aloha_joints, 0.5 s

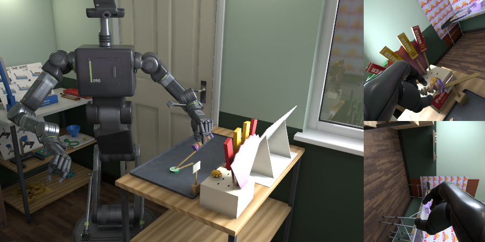R joints 38 31 -51 92 22 -36 -25, 601 -119 133, 72 -19 -67, 38 91 15, 22, tips 15 21 125, 15 73 126, 6 43 74, -10 40 66, -21 39 60. L joints -3 43 14 122 19 -70 36, 445 448 214, 34 9 -94, -85 -40 -35, 13, tips 15 -26 124, 15 -65 126, 6 -44 69, -10 -41 62, -22 -40 56. Torso joints 381. Base. Camera 1742 286 789, -94 6 -35, 6 100 2
[-0.054, 0.749, 0.250, 2.127, 0.331, -1.224, 0.633, 0.14, 0.015, -0.026, 0.124, 0.015, -0.065, 0.126, 0.006, -0.044, 0.069, -0.010, -0.041, 0.062, -0.022, -0.040, 0.056, 0.668, 0.545, -0.886, 1.603, 0.381, -0.624, -0.438, 0.23, 0.015, 0.021, 0.125, 0.015, 0.073, 0.126, 0.006, 0.043, 0.074, -0.010, 0.040, 0.066, -0.021, 0.039, 0.060, 0.381, 0.000, 0.000, 0.000]

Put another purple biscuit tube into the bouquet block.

[0.179, 0.962, 0.074, 2.006, 0.427, -1.174, 0.379, 0.00, 0.015, -0.029, 0.124, 0.015, -0.062, 0.126, 0.006, -0.044, 0.069, -0.010, -0.041, 0.062, -0.021, -0.040, 0.056, 0.668, 0.545, -0.887, 1.603, 0.382, -0.624, -0.438, 0.22, 0.015, 0.020, 0.124, 0.015, 0.072, 0.126, 0.006, 0.044, 0.074, -0.010, 0.040, 0.066, -0.021, 0.039, 0.060, 0.381, 0.000, 0.000, 0.000]
